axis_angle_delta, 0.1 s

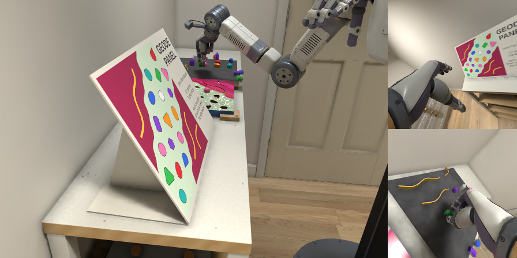R 309 -721 910, 0 -4 -100, -8 -100 4, 3, tips 15 35 124, 16 61 126, 6 44 68, -9 40 60, -21 40 54. L 381 22 1162, 35 0 -94, -94 -2 -35, 96, tips 15 12 123, 21 -106 124, 4 -106 125, -13 -107 122, -28 -104 102. Base. Camera 832 470 1257, -34 -82 -45, -93 37 2

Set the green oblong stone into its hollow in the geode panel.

right position: 2.4 1.6 0.2; rotation: 0.00 0.00 1.00 14.8; gripper: 0.0; thumb: 0.1 1.2 -0.3; index: 0.2 -1.1 -0.4; middle: 0.0 0.0 -0.2; ring: 0.0 0.0 -0.2; little: 0.0 0.0 -0.2
base: 0.0 0.0 0.0
